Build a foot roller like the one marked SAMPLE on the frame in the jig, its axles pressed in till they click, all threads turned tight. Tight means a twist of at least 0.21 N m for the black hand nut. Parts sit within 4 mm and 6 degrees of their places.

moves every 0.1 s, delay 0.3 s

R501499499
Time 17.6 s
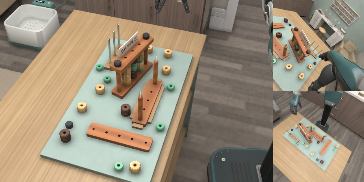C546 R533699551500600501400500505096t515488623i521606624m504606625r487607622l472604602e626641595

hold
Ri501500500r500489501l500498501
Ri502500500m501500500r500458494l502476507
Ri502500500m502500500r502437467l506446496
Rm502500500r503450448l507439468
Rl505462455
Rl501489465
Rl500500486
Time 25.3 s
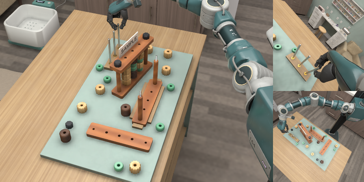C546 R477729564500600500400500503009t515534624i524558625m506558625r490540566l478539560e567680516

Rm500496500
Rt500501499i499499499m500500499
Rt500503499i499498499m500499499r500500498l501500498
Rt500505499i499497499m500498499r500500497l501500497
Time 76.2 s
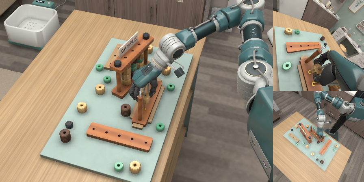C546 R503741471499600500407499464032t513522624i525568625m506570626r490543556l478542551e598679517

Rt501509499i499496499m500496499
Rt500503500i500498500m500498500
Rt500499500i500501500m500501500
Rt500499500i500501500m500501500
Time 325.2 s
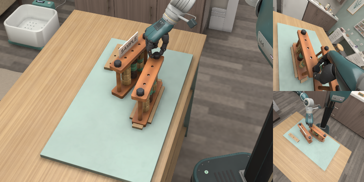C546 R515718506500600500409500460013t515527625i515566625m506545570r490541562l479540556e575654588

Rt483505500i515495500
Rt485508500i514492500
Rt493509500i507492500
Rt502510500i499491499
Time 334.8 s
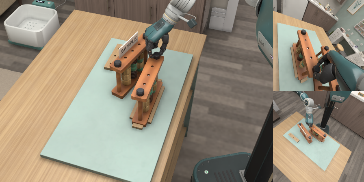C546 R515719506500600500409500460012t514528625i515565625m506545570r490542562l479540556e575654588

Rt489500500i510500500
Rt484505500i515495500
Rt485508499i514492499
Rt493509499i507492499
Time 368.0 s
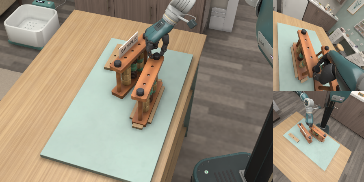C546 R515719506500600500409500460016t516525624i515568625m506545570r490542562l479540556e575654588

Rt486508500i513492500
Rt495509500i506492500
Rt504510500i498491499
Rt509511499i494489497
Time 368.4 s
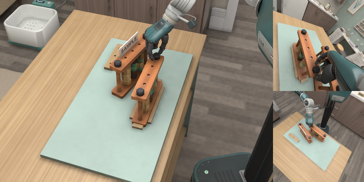C546 R515719506500600500409500460013t501527625i528566625m506545570r490542562l479540556e575654588

Rt509507500i494492498
Ri495494498
Rt509505499i494494498
Rt510505498i494494497
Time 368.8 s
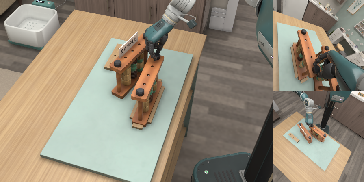C546 R515719506500600500408500460002t500535625i530559625m506545570r490542562l479540556e575654588

Rt512506498i494494497
Rt512507498i494494497
Rt511508497i493493497
Rt511509497i494492497
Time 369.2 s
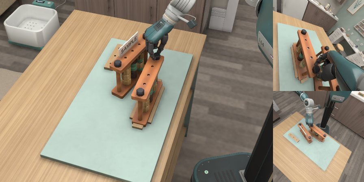C546 R515719506500600500409500460007t504531625i525562626m506545570r490542562l479540556e575654588

Rt509510497
Rt504500500i497501500
Rt503498500i499504500
Rt502496500i499505500
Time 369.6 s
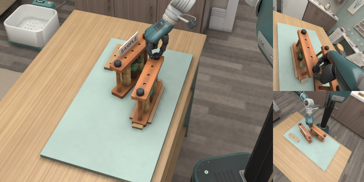C546 R515719506500600500409500460012t513528625i516565625m506545570r490542562l479540556e575654588

Rt498497500i502504500
Rt490500500i508501500
Rt484504500i514496500
Rt484508500i514492500
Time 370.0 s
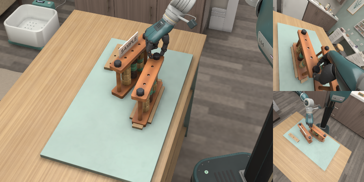C546 R515719506500600500409500460017t516525625i515569625m506545570r490542562l479540556e575654588

Rt491509500i508492500
Rt501510499i501491499
Rt507511499i495490498
Rt508510499i494490498
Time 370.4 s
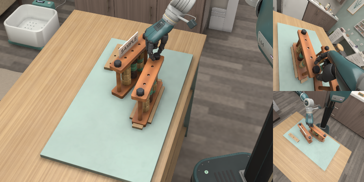C546 R515719506500600500409500460011t498529625i530565625m506545570r490542562l479540556e575654588

Rt509505500i495493498
Rt509505500i495494498
Rt511505499i495494497
Rt512505499i494495497
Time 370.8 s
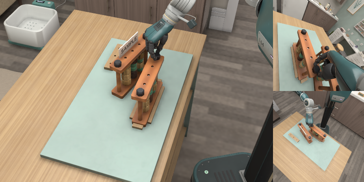C546 R515719506500600500408500460002t500535624i529559626m506545570r490542562l479540556e575654588

Rt512506498i493494497
Rt513507498i493494497
Rt512508498i493492498
Rt512509498i495492498
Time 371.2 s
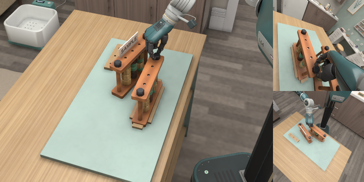C546 R515719506500600500409500460007t504532625i525562625m506545570r490542562l479540556e575654588

hold
Rt507506498i499495498
Rt506500499i499502499
Rt506495500i499506500
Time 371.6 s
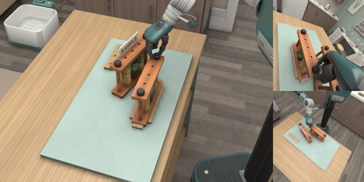C546 R515719506500600500409500460010t510529625i516564625m506545570r490542562l479540556e575654588

hold
hold
Rt500499500
Rt499500500i501501500
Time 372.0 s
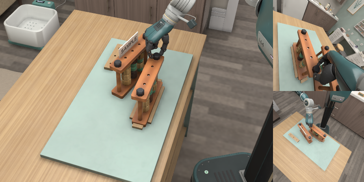C546 R515719506500600500409500460016t515525624i515568625m507545570r490542562l479540556e575654588

Rt500500501i501500500
Rt499500500m500500502r500500501l500500501
Rm500499504r500500502l500500502
hold
R501500499m500499503r500500502
R501501499r500499501l500499501
R501502499r500499501
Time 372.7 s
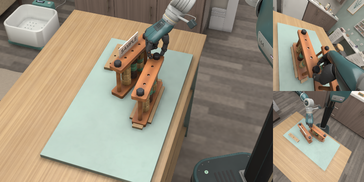C546 R515719506500600500409500460018t515524625i515570625m507544572r490541563l479540557e575654588

R501502499r500499501
R502502499l500500501
R502502499i499501500
R501499499
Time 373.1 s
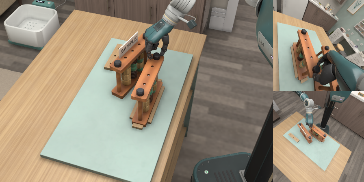C546 R515720506500600500408500460018t515524625i515570625m507543574r490541565l478539559e575654588

Rt500499500
hold
R502500499
hold
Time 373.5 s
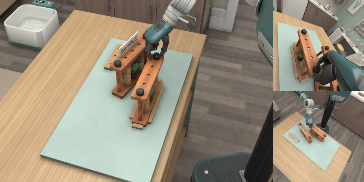C546 R515720506500600500408500460018t515524624i515570625m507543574r490540566l478539560e575654588

hold
R501494499i500499500
R501489499
R501486499
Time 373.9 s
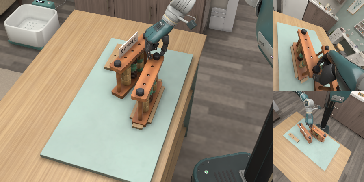C546 R515720506500600500409500460019t515523624i515571625m507543574r490540566l478539560e575654588

R502487499
R501491499
hold
hold
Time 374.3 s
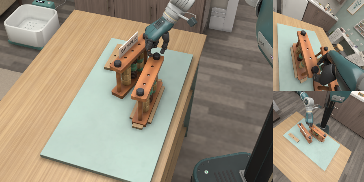C546 R515716506500600500408500460018t515523624i515570625m507543574r490540566l478539560e576654588

hold
R502500499
hold
Rt500496501i501504501m499501504
Rt500487502i501513502m499505522
Rt500474501i504522502m498527543
Rt501472498i506523500m498551544
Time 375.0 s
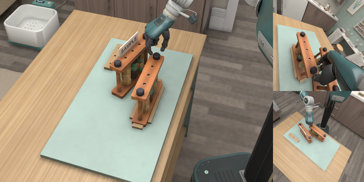C546 R515714506500600500408500460018t515523624i515570625m507543574r490540566l478539560e576653588

Rt501480497i506519498m500555527
Rt500489497i505513497m503536507
Rm502517500
Rm501506499
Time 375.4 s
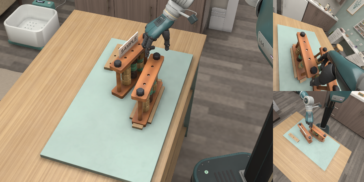C546 R515714506500600500408500460066t515499626i519592628m503568618r490540566l478539560e576653588

hold
Rt500507502i500497501m500498500
R501501499500499500500t500513501i500491501m500492500
R501502499500497500500t500515501i500488501m500488500
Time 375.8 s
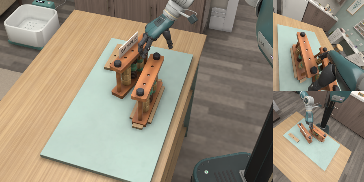C546 R515714506500600500408500460096t515488623i524605624m506606625r490540566l478539560e576653588

R501503499501497501500t500511500i500489500m500488500
R501503499501497501500t500510500i500490500m500488500
R501504498500497500500t500512500i500490500m500488500
R500504499500497500500t500513500i500490500m500488500
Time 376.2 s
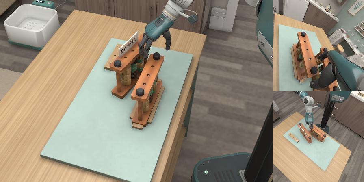C546 R515715506500600500410500457078t515502625i523594626m506596625r490540566l478539560e576654588

R501504499500497500500t500511500i500490500m500488500
R501503499500497500500t500498500m500493500
R501503499500497500500t501503499i500498499m500497499r500500499l501500499
R501503499500497500500t500500499i500497500m500498500r500500501l501500500
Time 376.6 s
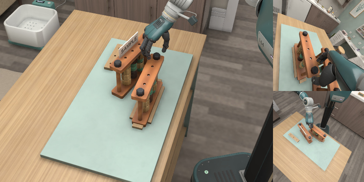C546 R515717506499600501411500454050t515516625i523581626m506581625r490540566l478539560e576654588

R501503499500497501500t500504500i500496500m500497500r500500501
R501503499500497501500t500501500i500498500m500499500r500500501
Rt500506499i500497499m500497499r500500498l500500498
Rt500499500i500499500m501500500r500500499l500499500
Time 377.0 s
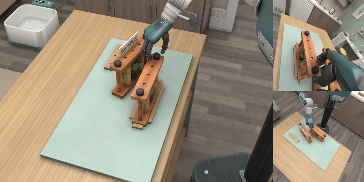C546 R515718506500600501414500450042t515518624i523576626m506575625r490540566l479539559e576654588

Rt500503500i500497500m500498500r500500499l500500499
Rt500499501i500500501m500500501r500500501l500500501
Rt500505500i500498500m500498500
Rt500503500i500495500m500496500
Rt500504500i500494500m500495500
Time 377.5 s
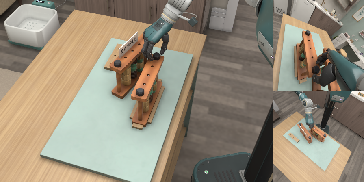C546 R515719506499600501415499448036t515521624i523572625m506573625r490540565l479539559e577654588

Rt500504500i500494500m500495500
Rt500499500i500494500m500495500
Ri500494500m500495500
Ri500494500m500495500
Ri500500499m500495500
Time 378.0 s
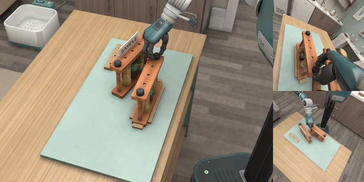C546 R515719506499600501415499448027t515525624i523566626m506568625r490540566l479539559e577654588

Rm500495500
Rm500497500
Rt501513497i499491498m500495497r500500499l500500499
Rt502521495i498487497m500491495r500500497l500500497
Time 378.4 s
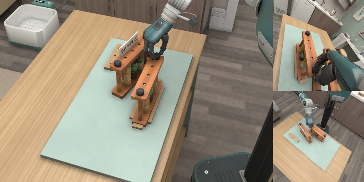C546 R514719506499600501415499448024t515523624i524562626m506562625r490540566l479539559e577654588

Rt502521495i498487497l501500497
Rt502523493i498487496m499489495r500500497
Rr500500497l501501498
R501500499500504500500i498486495l500500498
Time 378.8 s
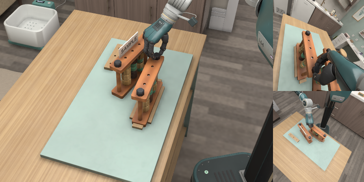C546 R514719506499600501415499448020t515526624i524561625m507560625r490540564l479539558e577654588

R501500499500508500500m500490495r500500497l500500498
R502499499500510500500r500500497l500500498
R502499499500511500500
R501500499500511500500r500501498l500501498
